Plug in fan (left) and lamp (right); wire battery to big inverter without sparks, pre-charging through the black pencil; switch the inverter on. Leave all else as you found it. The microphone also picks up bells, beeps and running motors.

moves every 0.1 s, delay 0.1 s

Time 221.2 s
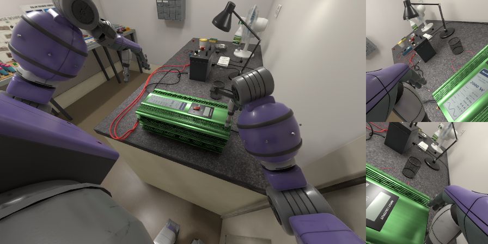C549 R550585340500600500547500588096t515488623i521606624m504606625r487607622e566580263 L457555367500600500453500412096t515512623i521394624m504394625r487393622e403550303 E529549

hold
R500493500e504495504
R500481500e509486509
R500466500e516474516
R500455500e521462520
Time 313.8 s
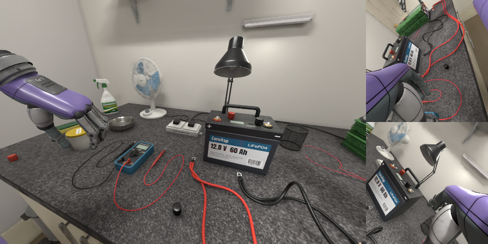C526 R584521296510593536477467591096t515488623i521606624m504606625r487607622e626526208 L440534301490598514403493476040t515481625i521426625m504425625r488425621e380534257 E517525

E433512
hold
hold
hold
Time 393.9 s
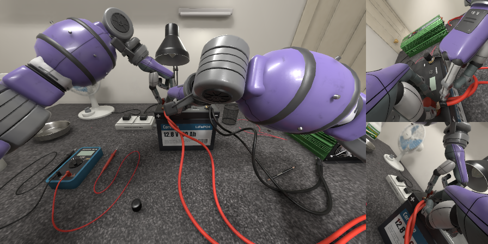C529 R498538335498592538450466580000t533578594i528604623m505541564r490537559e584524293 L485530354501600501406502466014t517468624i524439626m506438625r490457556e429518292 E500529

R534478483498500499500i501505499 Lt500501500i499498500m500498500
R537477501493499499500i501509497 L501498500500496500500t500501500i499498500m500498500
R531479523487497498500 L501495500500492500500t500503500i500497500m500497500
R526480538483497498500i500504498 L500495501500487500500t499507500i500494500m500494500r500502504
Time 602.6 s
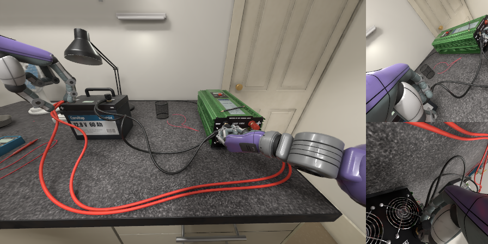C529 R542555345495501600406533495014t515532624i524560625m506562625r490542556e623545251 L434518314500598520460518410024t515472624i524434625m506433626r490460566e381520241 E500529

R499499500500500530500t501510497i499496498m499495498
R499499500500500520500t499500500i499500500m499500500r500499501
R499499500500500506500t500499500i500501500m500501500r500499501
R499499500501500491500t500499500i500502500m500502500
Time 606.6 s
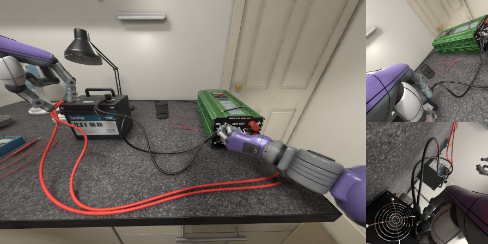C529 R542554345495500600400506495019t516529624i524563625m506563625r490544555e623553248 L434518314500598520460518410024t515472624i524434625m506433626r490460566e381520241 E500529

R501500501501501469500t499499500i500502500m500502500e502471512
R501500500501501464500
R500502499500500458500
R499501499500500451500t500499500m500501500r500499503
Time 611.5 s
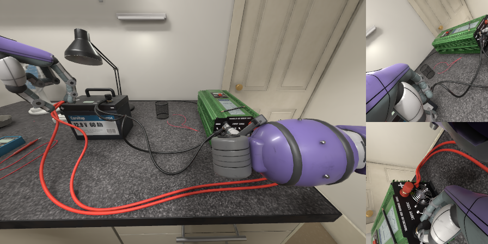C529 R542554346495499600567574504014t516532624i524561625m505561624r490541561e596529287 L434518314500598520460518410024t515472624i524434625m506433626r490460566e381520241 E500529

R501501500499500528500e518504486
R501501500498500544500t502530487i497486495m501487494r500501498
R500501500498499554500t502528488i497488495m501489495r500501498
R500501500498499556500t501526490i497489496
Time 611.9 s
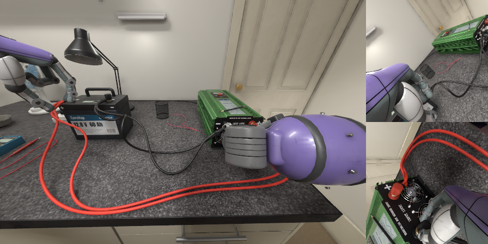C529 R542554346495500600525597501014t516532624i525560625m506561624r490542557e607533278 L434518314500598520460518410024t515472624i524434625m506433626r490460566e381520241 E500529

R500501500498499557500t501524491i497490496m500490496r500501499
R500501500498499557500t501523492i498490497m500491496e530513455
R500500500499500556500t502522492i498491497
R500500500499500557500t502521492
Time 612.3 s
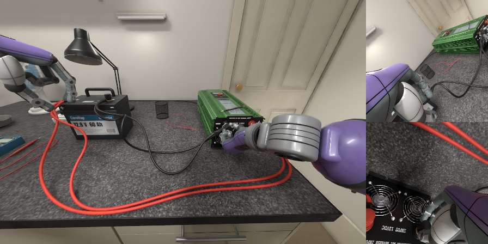C529 R542554346495500600446584497014t515532624i524560625m506562625r490543556e620539261 L434518314500598520460518410024t515472624i524434625m506433626r490460566e381520241 E500529

R500500500499499553500t502520493i498492497m500491496
R500499500499498545500i498491497
R499499500499499539500t502521493
R499499500500499530500t501510497i499495498m500495498e498528488
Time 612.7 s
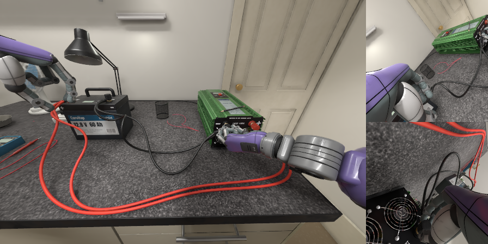C529 R542554346495500600406533495015t515532624i524561625m506562625r490543556e623545251 L434518314500598520460518410024t515472624i524434625m506433626r490460566e381520241 E500529

R499499499500499520500t499500500i499500500m499500500
R499499500500500506500t500499500i500501500m500501500
R499499500501500491500t500499500i500502500m500502500
R500499500501501478500t500499500i500502500m500503500
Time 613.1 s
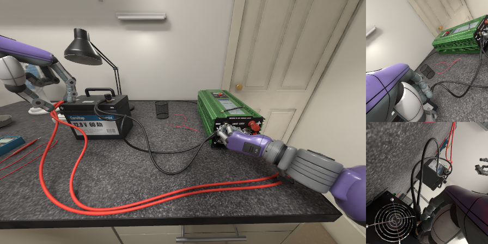C529 R542554346494500600400506494019t515529624i524562625m506563625r490543556e623551249 L434518314500598520460518410024t515472624i524434625m506433626r490460566e381520241 E500529

R501500500501501470500t499499499i500502500m500502500e502472511
R501501500501500466500
R500502500500500460500
R500501500501500451500t500499500i500501500r500499503
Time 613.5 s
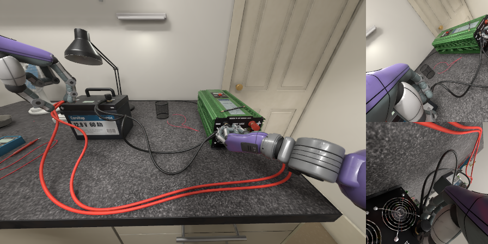C529 R542554346495499600409542496022t515528624i524564625m506565625r490543556e623543252 L434518314500598520460518410024t515472624i524434625m506433626r490460566e381520241 E500529

R499500499501500446500m500501500r500499505
R500500500501500444500r500498506
R500499500502501444500i499501500r500499505
R500499501502501443500r500499504
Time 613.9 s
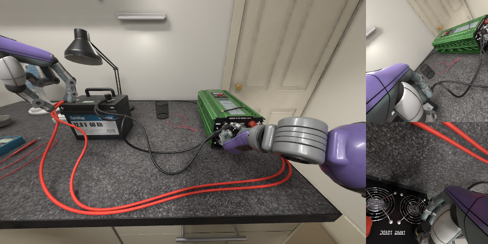C529 R542555345494500600463593498023t515527624i524565625m506566625r490541561e617536266 L434518314500598520460518410024t515472624i524434625m506433626r490460566e381520241 E500529

R499499501502501443500t500503501i500496501m500496501r500499504
R499499501502501446500i500496500
R499499500502501455500t500499500i500495500m500495500
R499499500502501470500t501507498i499497498m500498498r500500499e479490517
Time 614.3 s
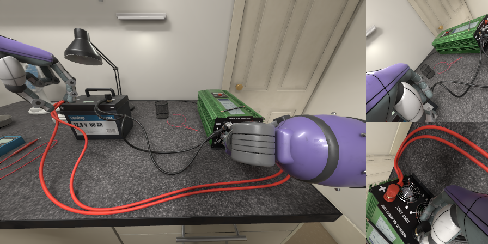C529 R542555345494500600543590502020t515528625i524563626m506563626r490540566e602531282 L434518314499598520460518410024t515472624i524434625m506433626r490460566e381520241 E500529

R500500501501501490500t502520493i499492497m500493496r500500497
R500500501500501507500t503531487i498486494m499487493
R500500500499501524500t503531487i498484494m499486493r500500497
R501501500499500542500i497484494m499485493r500500497
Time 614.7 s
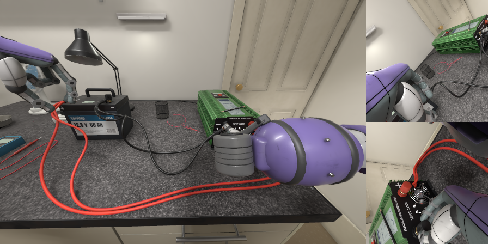C529 R542555346495500600561579503015t515532623i524561625m506562624r490540564e597529286 L434518314500598520460518410024t515472624i524434625m506433626r490460566e381520241 E500529

R501501500499499553500t504530487
R500501500499499557500r500500497
R499501500498499558500t506531486e536514456
R499501500498499557500t506530487r500501497
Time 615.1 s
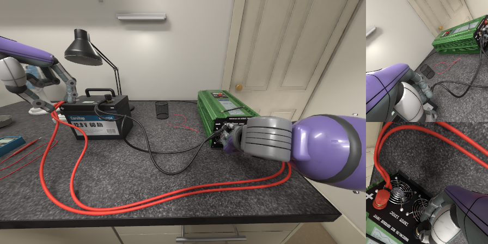C529 R542555346495499600496600500014t513532623i524560624m506561624r490540560e610535274 L434518314500598520460518410024t515472624i524434625m506433626r490460566e381520241 E500529

R499500500498499558500
R499500500499499556500
R499500500499499552500t505529488i497486495m500486494r500501499
R499499500499499545500
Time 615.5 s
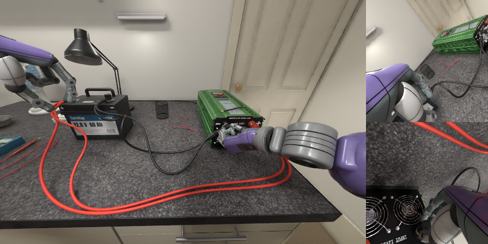C529 R542555346495500600423564496014t514532623i524560625m506561624r490541558e621541257 L434518314500598520460518410024t515472624i524434625m506433626r490460566e381520241 E500529

R499499500499499540500t504526489i498487495m500487494r500501499
R499499500500499531500t502513496i499493498m500494497e498527488
R499500500500500522500t499500500i500499500m499500500r500499501
R499500500500500507500t499499500i500501500m499501500r500499501
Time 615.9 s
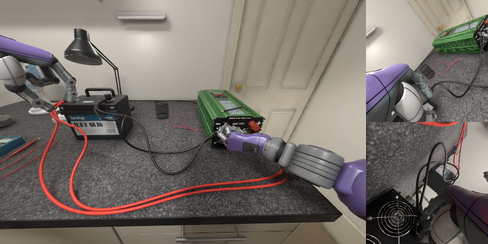C529 R542555346494500600401511494015t515532623i524561625m507561625r490542557e623551249 L434518314500598520460518410024t515472624i524434625m506433626r490460566e381520241 E500529

R499499500500500492500t500499500i500502500m499502500
R500499500501500480500t500499500i500502500m500502500
R501500500501501471500i500502500e502473511
R501501500501501466500
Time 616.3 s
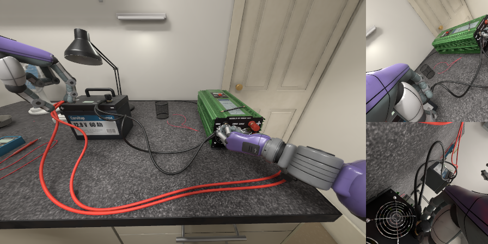C529 R542554346494499600402517494020t515528624i524563625m505564625r490541557e623548250 L434518314500598520460518410024t515472624i524434625m506433626r490460566e381520241 E500529

R499501499500500460500i499500499
R500500500501500452500t500499500m500501500r500500502
R499500500501500447500i500501500r500499503
R500500500501500444500r500499505
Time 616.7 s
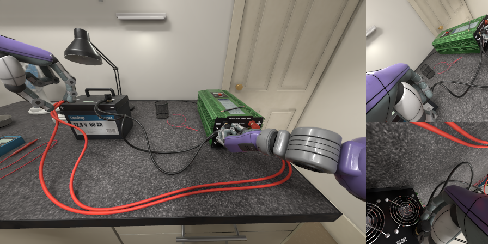C529 R542554346495499600428569497021t514528624i523564624m506564625r490541558e621539258 L434518314500598520460518410024t515472624i524434625m506433626r490460566e381520241 E500529

R500500500501501443500i500501501m501501500r500500505
R500499501502501443500t501500500
R499499501502501444500t501500500i500497500m500496500r500500504
R499499500502501445500i500495500
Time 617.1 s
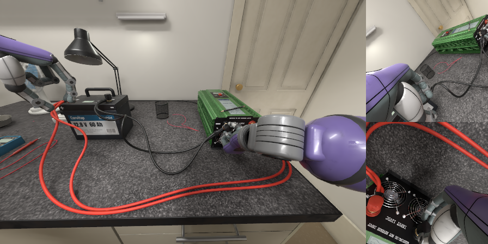C529 R542555345494500600501600500023t514527624i523565625m506566625r490540564e610534275 L434518314499598520460518410024t515472624i524434625m506433626r490460566e381520241 E500529

R499499500502501453500t500499500m500496500
R500499501502501468500t500507499i500498499m500498499r500500499
R500499501502501483500t502519495i499492497m500493497r500500497
Rt503530489i498486495m499488494
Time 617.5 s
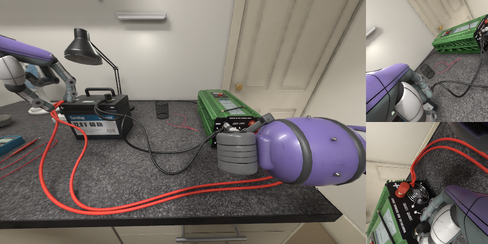C529 R542554345494500600563578503019t515528624i524562625m506562625r490540566e597529286 L434518314500598520460518410024t515472624i524434625m506433626r490460566e381520241 E500529

Rt504531487i497484494m499486493r500500497
Rt503529488m500485493r500500497
Rt503525490i498486495m500487494r500500497
R500501500500500504500t502521492i498488496m500489495r500500497
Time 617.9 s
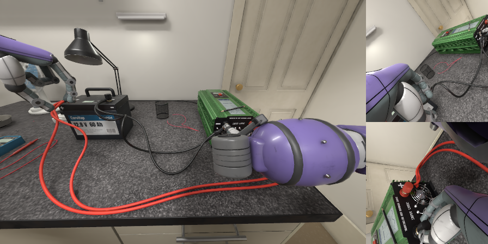C529 R542554346495499600567574504014t515532623i523561625m505561624r490540562e596529287 L434518314500598520460518410024t515472624i524434625m506433626r490460566e381520241 E500529

R500500500499500511500t503524491i498487496m500487495r500501497
R500501500499500523500t502520493i498489496m500489496r500501497e514503489
R501501501499499540500i498489496m500490496
R501501501499499552500t502520493r500501498
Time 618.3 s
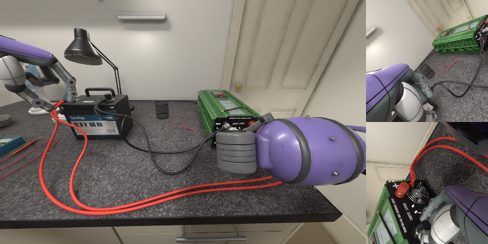C529 R542554346495500600553585503015t515532624i524561625m506561625r490541558e599530285 L434518314500598520460518410024t515472624i524434625m506433626r490460566e381520241 E500529

R500500500498499557500t503522492m500489495
R500500501498499557500t503524491i498489496r500501499
R500500501498499557500i498488496m499488495r500501499
R500500500499499557500e526512456
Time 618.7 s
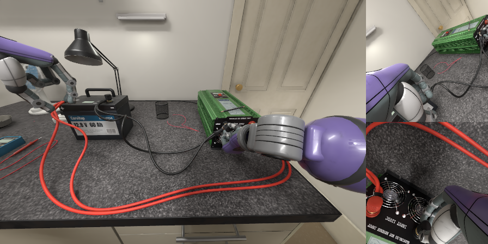C529 R542555346495500600478597499015t514531624i524560625m506561625r490542556e613537270 L434518314500598520460518410024t515472624i524434625m506433626r490460566e381520241 E500529

R500500501499499558500t504523491i497489496
R500500501499499554500t504523492m500489495
R500499500499499546500
R500499501499499540500
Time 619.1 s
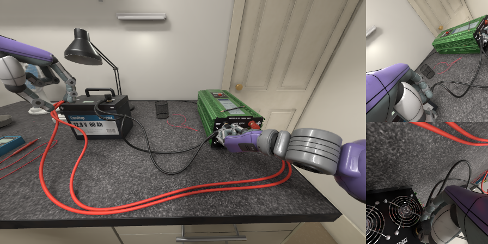C529 R542555346495500600414550496014t515532624i524561625m505561625r490543556e623542254 L434518314500598520460518410024t515472624i524434625m506433626r490460566e381520241 E500529

R499500501500499532500t501511497i499494498m500494498e498528488
R499500500500500522500t499500500i500499500m499500500
R499500500500500509500t499499500i500501500m500501500
R500500501501500494500t500499500i500502500m500502500
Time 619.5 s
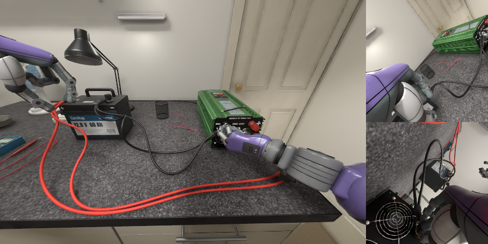C529 R542555345495500600400503495017t515530624i524562625m505562625r490543556e622554248 L434518314500598520460518410024t515472624i524434625m506433626r490460566e381520241 E500529

R500499501501500481500t500499500i500502500m500502500
R500499501501501472500t500498500i500502500m500503500e503472511
R501500500501500467500t500499499i500502500m500502500
R500502499500500462500e496483517
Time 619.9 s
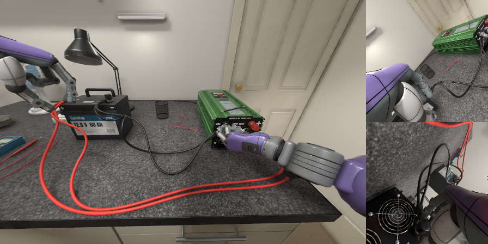C529 R542554346495498600404527496021t515528624i524565626m505564625r490543556e623546251 L434518314500598520460518410024t515472624i524434625m506433626r490460566e381520241 E500529

R500501500501500453500i500501500r500499503
R499501499501500446500t500500501m500501500r500498505
R499499500501500443500m501501500r500498506
R500500500501501444500t500500501r500499506
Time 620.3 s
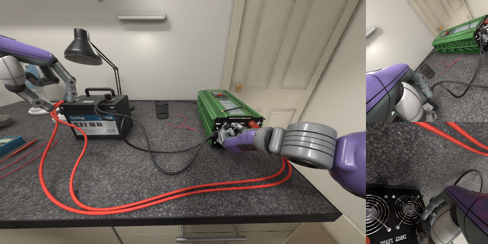C529 R542555346494499600442581497023t515528624i524565625m505565625r490542558e619539261 L434518314500598520460518410024t515472624i524434625m506433626r490460566e381520241 E500529

R500499500502501444500r500499505
R499499500502501443500t500505500i499495500m500496500r500500504e465483542
R499499501502501445500t500506500
R499499501502501453500t500501500m500495500
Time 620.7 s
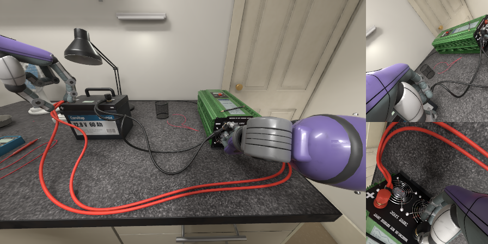C529 R542555345494500600521598501022t515528625i524565626m506565625r490540565e606533278 L434518314499598520460518410024t515472624i524434625m506433626r490460566e381520241 E500529

R499500501502501467500t500507498i500498499m500498499
R499500501501501486500t501520493i499492497m500494497r500500497
R500500501500501503500t502530488i498487495m499490495
R500500500500501520500t503531486i497485494m499487494r500500497
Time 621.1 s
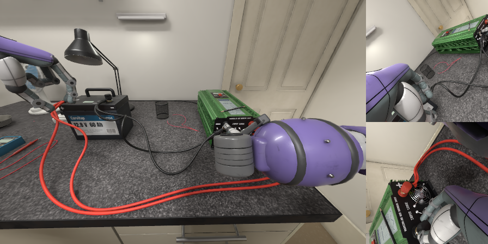C529 R542555346494500600564576504016t516531624i524562625m506562625r490540565e597529286 L434518314500598520460518410024t515472624i524434625m506433626r490460566e381520241 E500529

R501501500499500539500t503531486i497485494m500487493r500500497
R500502500498499551500t504532486i497483494m500485493e536512468
R500502500498499555500r500500497
R500501500499499557500t503530487i498485494m499486494r500501497
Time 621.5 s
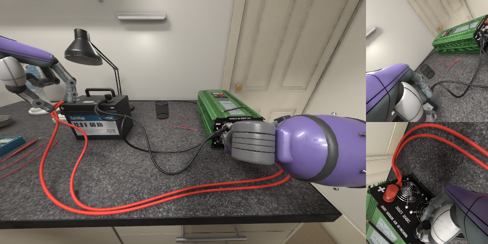C529 R542555346495500600521598501014t515532624i523561625m506562624r490541561e606533279 L434518314500598520460518410024t515472624i524434625m506433626r490460566e381520241 E500529

R499501500499499557500t503528489i498487495m500488495
R499501500498499558500t502524491i499489496m500490496r500501497
R499500500498499557500t502522492i499490497m500491497
R499500500499499554500t502521493i499491497m500492497r500501498
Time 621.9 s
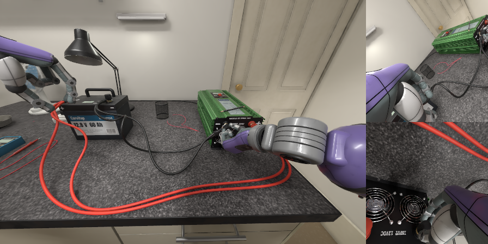C529 R542555346495500600442581497014t515532624i524560625m506561625r490542558e619540262 L434518314500598520460518410024t515472624i524434625m506433626r490460566e381520241 E500529

R499500500499499547500t502519494i498492497m500492497
R499499500500499541500t502517495m500493497r500501499e503522482
R499499500500499533500t501510497i499496498m500496498
R499499500500499524500t500501500i500499500m500499500r500499500
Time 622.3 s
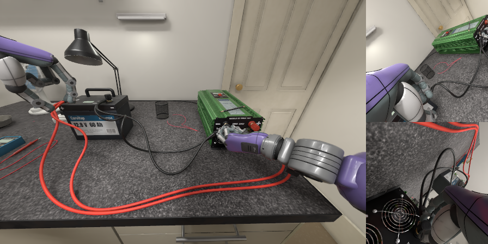C529 R542555346495499600402518495015t515532624i524561625m506562625r490543556e623550249 L434518314500598520460518410024t515472624i524434625m506433626r490460566e381520241 E500529

Rt500499500i500501500m500501500r500499501
R499499500500500495500t500499500i500501500m500502500
R499499500501501482500t500499499i500502500m500502500
R500500501501501471500t499499499i500503500m500503500e503469512
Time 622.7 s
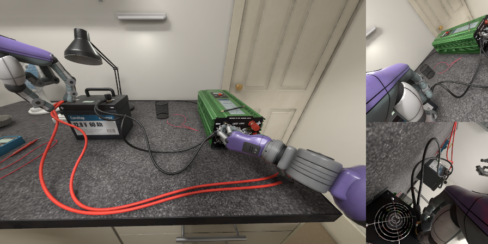C529 R542554346494499600401511494020t515529625i525563625m506564625r490542556e623549249 L434518314500598520460518410024t515472624i524434625m506433626r490460566e381520241 E500529

R501501500501500465500t499498499i500503500
R501501499500500461500
R500501500501500453500t500499500r500499504e490486526
R499500500501500446500i499501500r500499505
